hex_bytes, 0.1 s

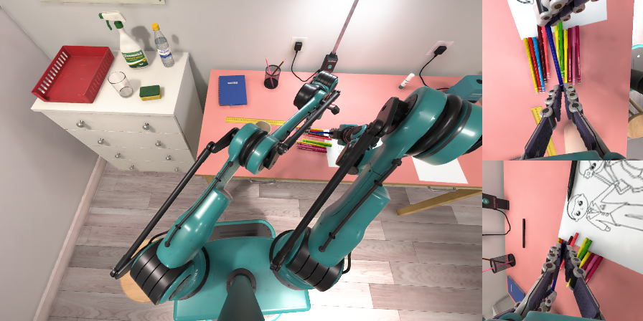R 416 772 521, 3 80 60, -4 60 -80, 8. L 293 769 538, 0 100 -8, -5 -8 -100, 6. Camera 855, 0 90 44, 100 0 0

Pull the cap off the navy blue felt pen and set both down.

80F7FF801800800800FFF7F4801800800800800FF2
